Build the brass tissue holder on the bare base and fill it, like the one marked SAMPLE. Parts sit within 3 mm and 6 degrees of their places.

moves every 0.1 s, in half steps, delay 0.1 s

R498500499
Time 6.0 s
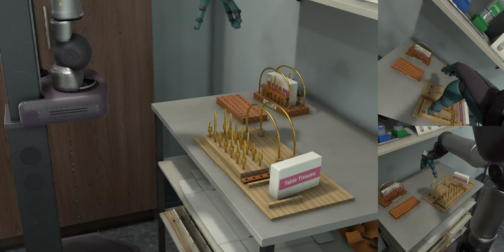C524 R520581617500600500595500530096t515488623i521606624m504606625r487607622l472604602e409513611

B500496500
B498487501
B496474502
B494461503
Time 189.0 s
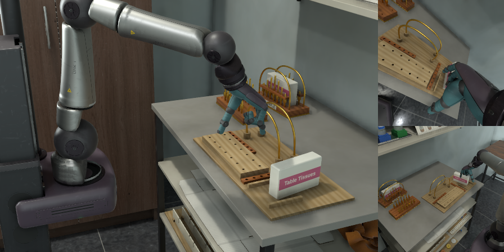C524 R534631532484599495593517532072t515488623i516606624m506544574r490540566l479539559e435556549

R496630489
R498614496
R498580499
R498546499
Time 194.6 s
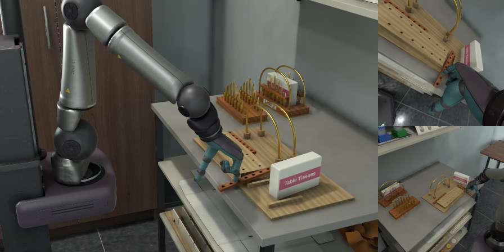C524 R520658524484599494593517533067t515488623i515595626m506544574r490540566l479539559e437556547

Ri501497501
hold
hold
Ri501498500
Ri500499500
hold
Ri500499500
Ri501500500
hold
hold
hold
Ri500501500
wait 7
Ri500502499
hold
hold
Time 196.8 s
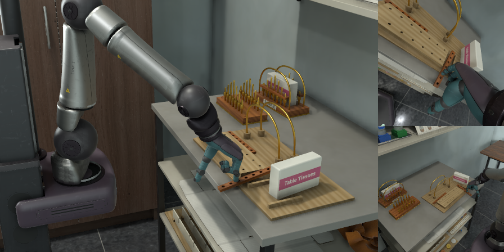C524 R520658524484599494593517533067t515488623i515596626m506544574r490540566l479539559e436556547

hold
Ri500501500
hold
R500500500i500500501
R500498500i501499500
R502494501i501499500
R502484501
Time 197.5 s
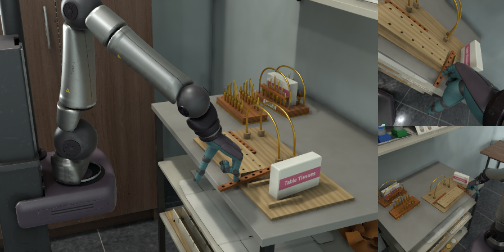C524 R520658524484599494593517533067t515488623i515596626m506544574r490540566l479539559e436556547

R500464500
R500454500i500502500
R498460499i499508499
R500474500i499509498
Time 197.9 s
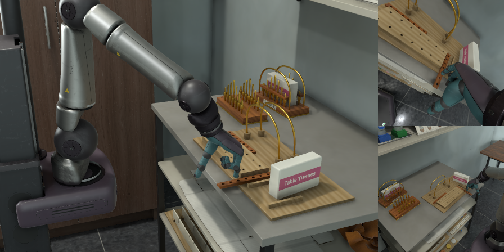C524 R520654524483598494593518533067t515488623i516596626m506544574r490540566l479539559e434556548

Ri499507498
hold
hold
hold
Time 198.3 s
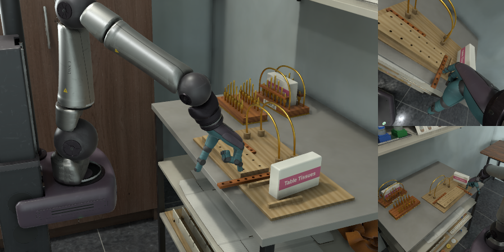C524 R520651524483598494593518533072t515488623i515605624m506544574r490540566l479539559e433555548

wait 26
Ri502500500m499500508
Ri505500500m498508528
Ri507500501m499535546
Ri507501500m500559540
Rm501546522
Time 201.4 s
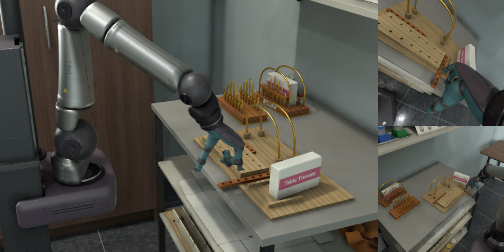C524 R520651524483598494593518533076t515488623i520606624m505552604r490540566l479539559e433555548

Ri502500500m502528503
Rm501512499
hold
Rm500504500
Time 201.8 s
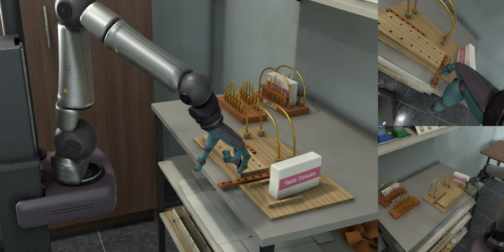C524 R520651524483598494593518533096t515488623i524606624m506602625r490540566l479539559e433555548

hold
R498500499500502500500t500514501i500486501m500489500
R500498500500508497500t500517501i500484501m500487500
R500498500500518497500t500515501i500486501m500487501
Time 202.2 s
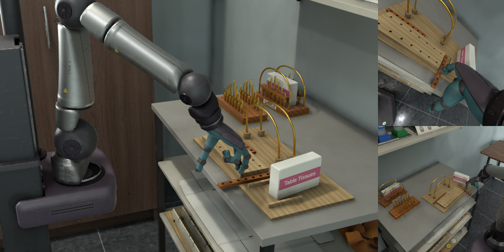C524 R520651524483598494593518532089t515495624i524597625m506600625r490540566l479539559e433555548

R503496500498530496500t500513500i500488500m500487500
R504496501498540496500t500514500i500488500m500488500
R506496502496546495500t500513500i500489500m500488500
R506496502498548493500t500511500i500488500m500488500
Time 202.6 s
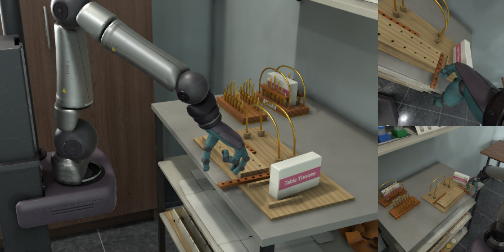C524 R521650524484599496597516517054t515513624i524581625m506584625r490540566l479539559e430555548

R506496502498548493500t500509500i500493500m500488500
R509496502498550493500t500502500i500494500m500495500
R508496503498550493500t500502500i500497500m500495500
R508496503496550495500i500498500m500499500
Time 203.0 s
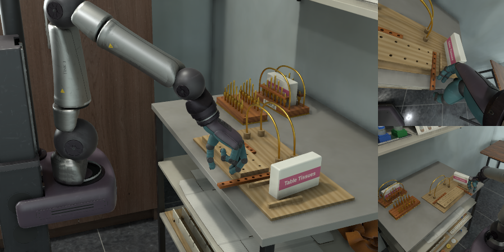C524 R522650525487599499599513491035t515522624i524571626m506572625r490540566l479539559e426555548

R508496503498550493500t500506499i499497499m500496499r500500498l500500499
R508496503498550493500t500501500i500499500m500499500r499500500l500499500
R506496502498552493500t500504499i500497499m500497499r500500499l500500499
R506496502498552493500t500499500i500501500m500501500r500500501l500500501
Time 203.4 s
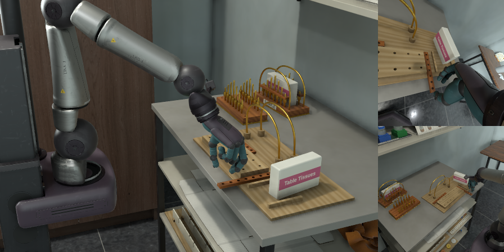C524 R523650525490599500593510465029t515525624i524569625m506569625r490540565l479539559e424555548

R507496501498552493500
R509494502498550493500m500501501
R509494502498550493500
R507494501496550495500
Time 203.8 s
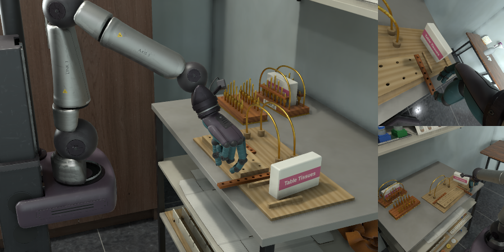C524 R524649526493600501580506441030t515524624i523570625m506570625r490540566l478539560e425555548

R507496501496550495500
R506496502496552495500
R508496503498550493500
R506496502498550493500
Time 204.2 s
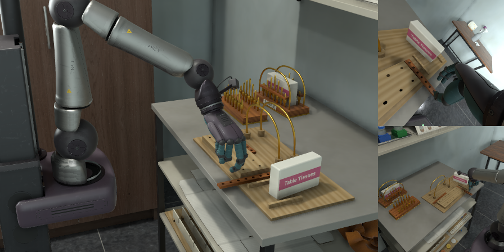C524 R526648526497600501561503421030t515524624i523570625m506570626r490540566l478539560e429555549

R506496502498544493500
R503498502498538496500
hold
R500498500498514499500
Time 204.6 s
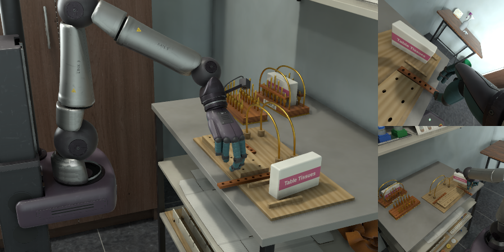C524 R527648527500600500541500409030t515524624i523570625m506570626r490540566l478539560e433556550

R501498498500506500500
hold
R498500499
hold
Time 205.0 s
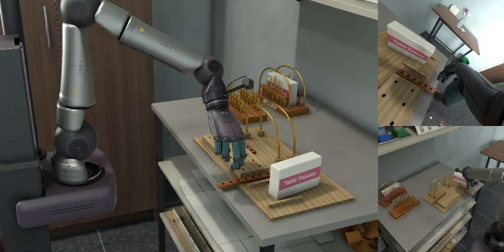C524 R527648527500600500537500407030t515524624i523570625m506570626r490540566l478539560e435556551

hold
hold
R498512499
R498530499
R498556499
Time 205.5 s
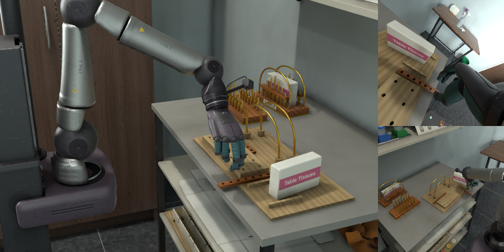C524 R527648527500600500537500407030t515524624i523570625m506570626r490540566l478539560e435556551

R497576500
R497574500
R497560500
R498536499
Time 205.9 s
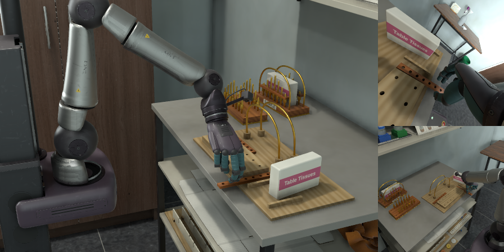C524 R527658527500600500537500407030t515524624i523570625m506570626r490540566l478539560e440557553

R498520499
hold
hold
hold
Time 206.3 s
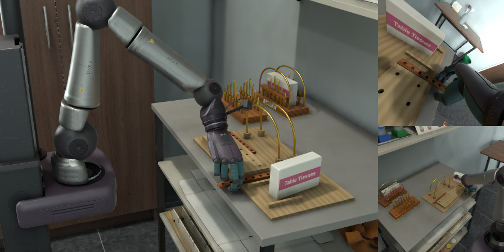C524 R527663527500600500537500407030t515524624i523570625m506570626r490540566l478539560e443557554

hold
R500498500t500504501i500497501m500494500
hold
Rt500504500i500496500m500494499
R500500500t500506500i500493500m500494500
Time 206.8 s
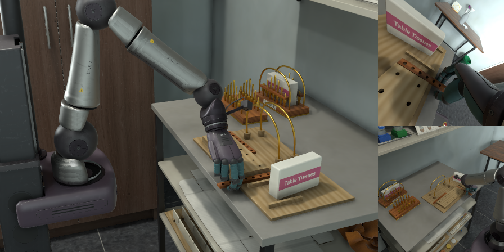C524 R527663527500600500537500407022t515528625i523567626m506564625r490540566l478539560e444557554

Rm500495500
Rt500505500i500494500m500495500
Rt500500499i500493499m500500499
Rt500505499i500497499m500498499
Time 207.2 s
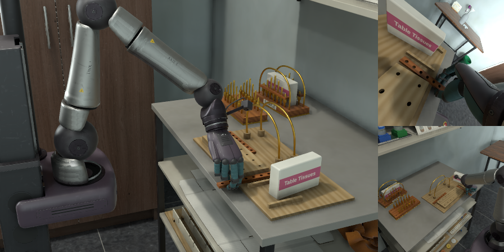C524 R527663527500600500537500407015t515530625i524561626m506560626r490540566l478539560e444557554

R498498499t500510497i499497498m500496498r500500498l501500498
R498492499t501515496i499496498m500494498r500500497
R498482499i499495498l501500497
R498464499r500500497l501500497
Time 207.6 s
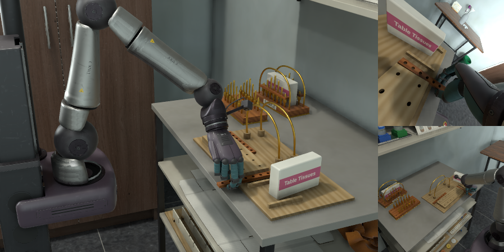C524 R527662527500600500537500407013t515532624i524561625m506560625r490540564l479539558e444557554

R498454499i499494498m500493497r500500497
R498458499r500500497l500500498
R498472499r500500497l500500498
R498486499
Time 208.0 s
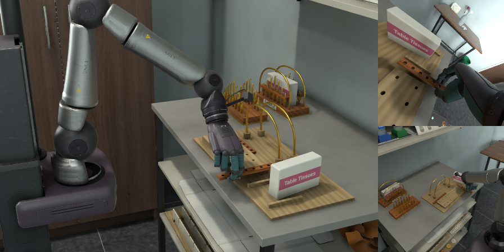C524 R527656527500600500537500407013t515532624i524560625m507560625r490540561l479539555e440557552

Rr500501497l500501498
hold
hold
R498482499t502512497r500501499l500501499
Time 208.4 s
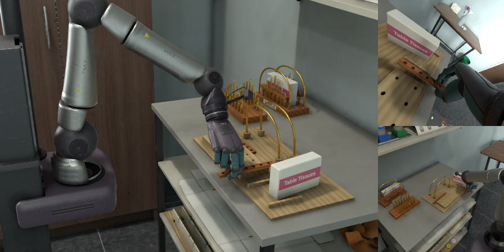C524 R527655527500600500538500407013t515532624i524560625m507560625r490541558l479540553e439556552

R498460499
R500422500
R499392504500498500500m499494498r499501499l500501499
R502372520500492500500
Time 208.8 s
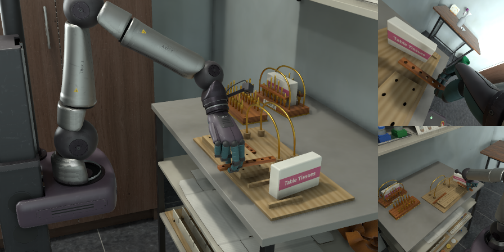C524 R527649527500600500537500407013t516531625i524560625m507560625r490541557l478541552e436556551

R508370539500486500500
R516394571500474500500
R522424598499464502500
R528458621499456502500
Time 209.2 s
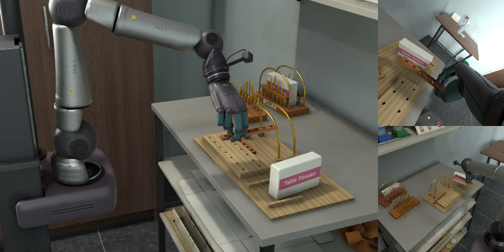C524 R529630534500600500545500411013t516531625i524560625m506560625r490542556l478542551e429555549

R530480630499452502500
R531492633500450500500
R532496634500450500500
R532498634502450501500
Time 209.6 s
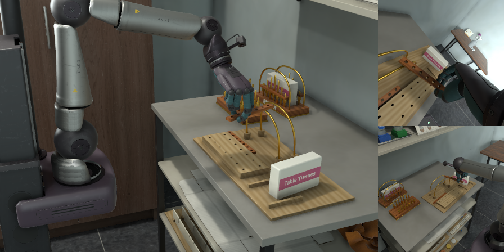C524 R534626554499600499566499425013t516531625i524560625m506560625r490542556l478542551e429555550

R532498634500450503500
R534500633502450501500
R531498633500450500500
R532498631500450500500
